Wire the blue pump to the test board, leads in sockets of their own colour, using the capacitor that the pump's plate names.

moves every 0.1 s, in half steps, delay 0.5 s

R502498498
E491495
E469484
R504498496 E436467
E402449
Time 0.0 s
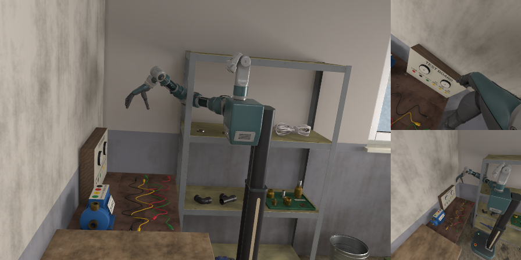C515 R428600734500600500400500490096t515488623i521606624m504606625r487607622l472604602e499590793

E374434
E356425
E351422
E359426
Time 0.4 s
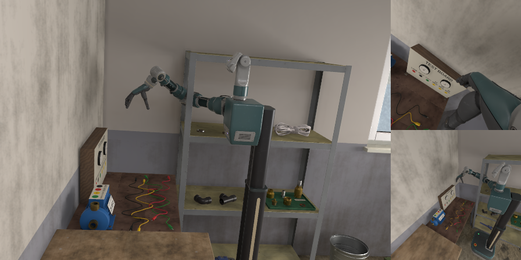C515 R428600734501600499400500490096t515488623i521606624m504606625r487607622l472604602e499590793

E380437
E412454
E448473
hold
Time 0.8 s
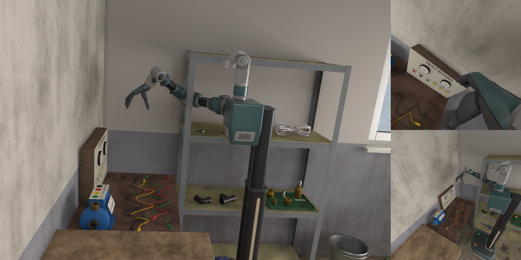C515 R428600734501600499400500490096t515488623i521606624m504606625r487607622l472604602e499590793

hold
hold
hold
hold
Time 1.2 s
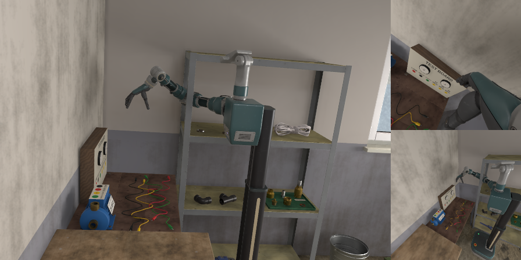C515 R428600734501600499400500490096t515488623i521606624m504606625r487607622l472604602e499590793

hold
E496504
E477524
E449551
E427573
E424576
E444556
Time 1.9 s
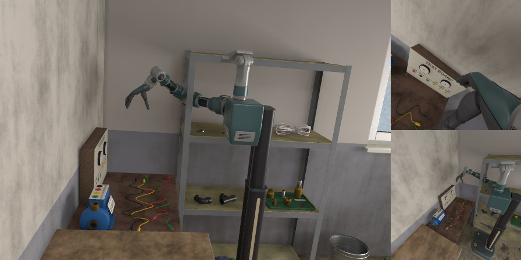C515 R428600734501600499400500490096t515488623i521606624m504606625r487607622l472604602e499590793

hold
hold
hold
hold
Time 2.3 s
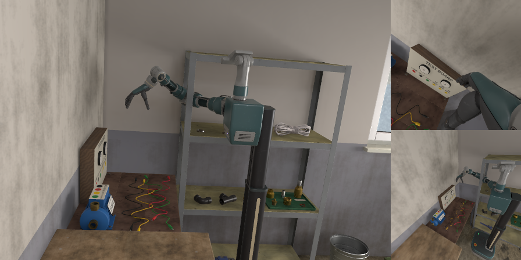C515 R428600734501600499400500490096t515488623i521606624m504606625r487607622l472604602e499590793

hold
hold
hold
Ri499500500m500495500r500499500
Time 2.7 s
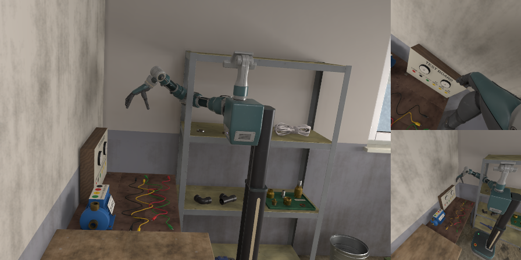C515 R428600734501600499400500490096t515488623i521606624m504606625r487607622l472604602e499590793

Ri497500500m500471496r500482501l500495503
Ri495500500m501446477r501452490l503467506
Ri495500500m502446460r502437461l507440489
Rm502467455r502455449l507442460
Rm501489470r502481459l502469454
Rr501497482l501494468
Rr500499496l501500491
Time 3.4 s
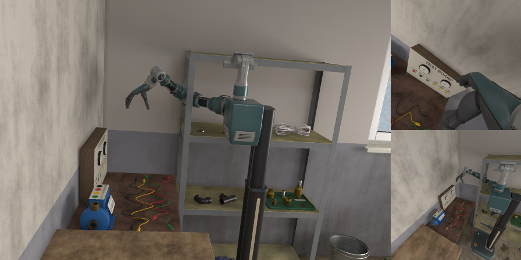C515 R428600734501600499400500490094t515488623i519606624m504588624r487596623l472601604e499590793

Rr500500495l501500496
hold
Rl500500498
Rl500500499
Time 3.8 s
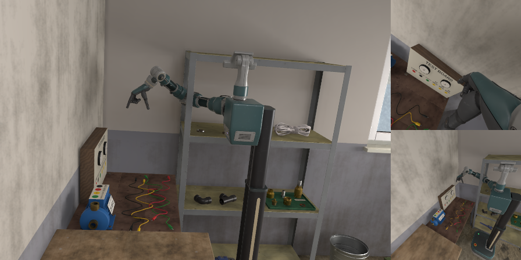C515 R428600734501600499400500490072t515488623i515605624m506544576r490540572l478538567e499590793

Rt500501500i500496501
R501500504t500506502i500488502
R500502514t500511502i500483498
R497504528t500514501i500486495
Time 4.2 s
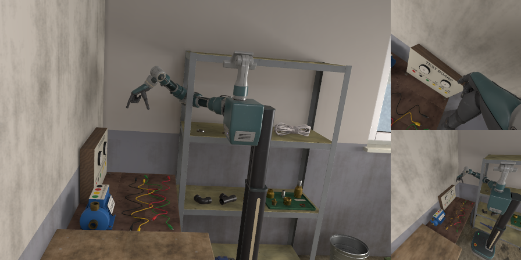C515 R428600734501600499400500490072t515488623i515605624m506544575r490540566l479539560e499590793

R498506538t500512499i500489488
R498508552498506500500t500509495i501489485
R496510564496512499500t500509488i501489488
R496512574494518499500t500511484i501490494
R499514581494524499500t500509486i501491498
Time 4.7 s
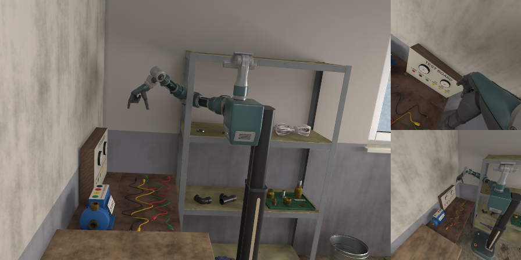C515 R428600735501600500400500490061t515493624i515594625m506544575r490540566l479539559e500590794

R503514584494528499500t501511492i501495500
R505512580492528499500t501510497i500495500
R508512576490530498500t501509499i500499500
R510514575490530496500t500500499i501496498m500500499r500500499
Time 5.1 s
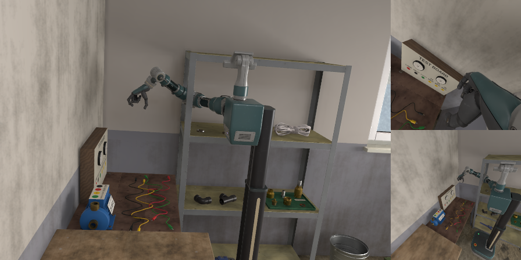C515 R426602746501600498400501494037t516508620i516577609m506544575r490540566l479539559e505591799

R512514573492530497500t500497500i500498500r500501500
R513512569492532499500t500501500r500501500
R517512568492532499500r500500501
R519510568490532498500t501504500m500500501
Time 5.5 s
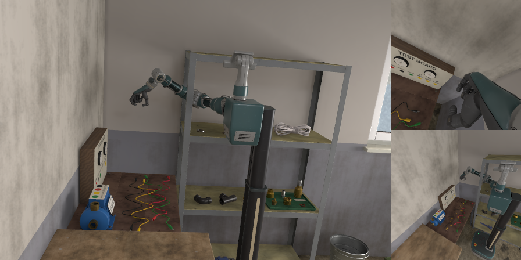C515 R426605765501600492401502515018t516523607i517568608m506544575r490540566l479539559e515592806

R522512566490532496500i500497499r500499500
R524510563490534496500t500505498i501493497m500500498r500500497l500501498
R527510561490534496500t500502500i500499500m501500500r500500499l501500500
R528508561490532498500i500502501l500500501
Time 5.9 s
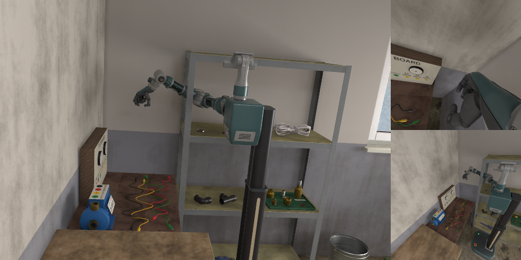C515 R428608780500599485407506536016t517524606i517567608m506544574r490541566l479539559e522592810

R529508557492528499500m500500502r500500501
R526504551494524499500r500500501
R522504538494520497500
R518502527496514497500
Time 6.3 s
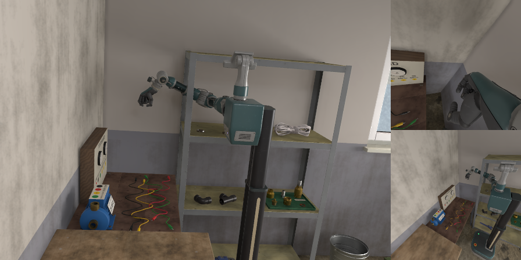C515 R432611794498597478418511557010t517528606i518563606m506543573r490540565l479539558e529591813

R512500516498508500500
hold
hold
hold
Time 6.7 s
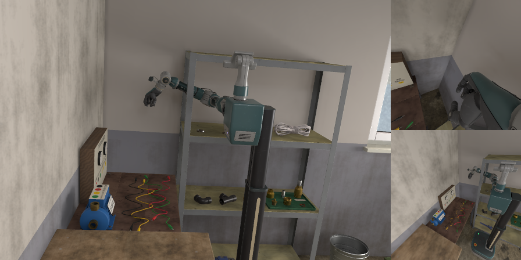C515 R437612806494596473431516571012t517528606i518566608m506543575r490540566l478539560e535590816

hold
hold
R505496495
hold
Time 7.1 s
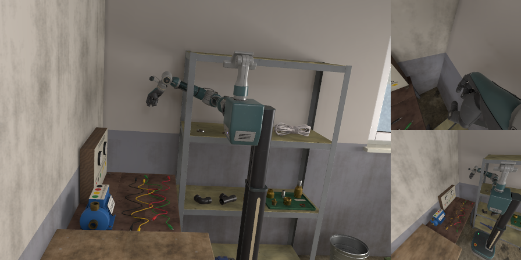C515 R438613809494596472435517574012t517528606i518566608m506543575r490540566l478539560e536590816

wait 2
E503500
E512500
E530501
E552501
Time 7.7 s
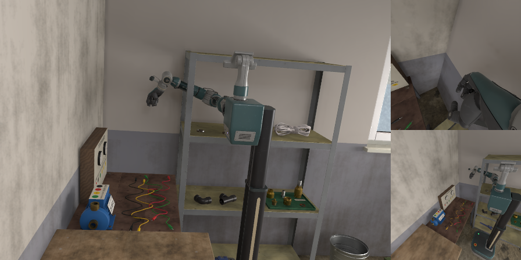C515 R438612809494596472435517574012t517528606i518566608m506543575r490540566l478539560e536590816

E577502
E600503
R503498497 E622504
E641505
E658506
E672506
